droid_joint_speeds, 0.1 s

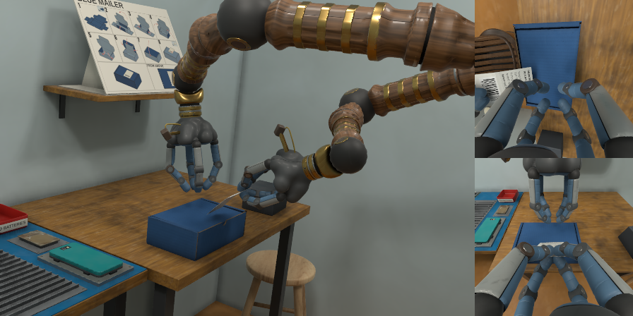R joints 18 69 -114 123 3 -105 -118, 622 57 962, 87 0 -49, -35 -71 -61, 2, tips 0 -11 177, 11 0 177, -1 11 176, -14 0 175. L joints 13 94 -116 63 114 -77 -92, 773 57 941, -21 0 -98, 69 71 -14, 30, tips 0 25 179, 25 0 179, 0 -25 179, -25 0 179. Torso joints 374. Base. Camera 54 1140 1309, 47 -85 -21, -86 -50 11

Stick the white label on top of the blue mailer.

[0.02, 0.05, 0.07, 0.01, 0.07, 0.03, -0.05, 1.00, 0.000, 0.000, 0.000, 0.000, 0.000, 0.000, 0.000, 0.000, 0.000, 0.000, 0.000, 0.000, 0.00, 0.00, 0.00, 0.00, 0.00, 0.00, 0.00, 0.85, 0.000, 0.000, 0.000, 0.000, 0.000, 0.000, 0.000, 0.000, 0.000, 0.000, 0.000, 0.000, 0.000, 0.000, 0.000, 0.00]
